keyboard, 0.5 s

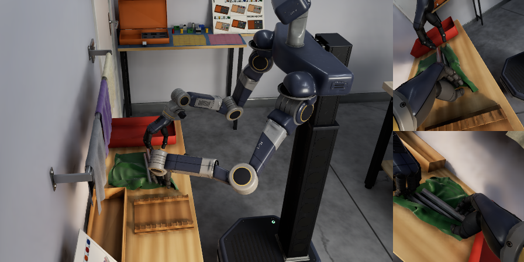R -157 986 1401, 0 99 -17, -94 -6 -35, 36, tips 16 21 124, 22 72 125, 4 72 125, -12 73 122, -27 74 110. L -100 1033 1214, 15 99 3, 23 -1 -97, 8, tips 15 -35 125, 21 -58 125, 4 -58 125, -12 -59 122, -28 -61 109. Base. Camera 1057, 1 54 84, 100 -1 0

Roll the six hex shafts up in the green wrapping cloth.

R> x1 L> d4 r5 s14
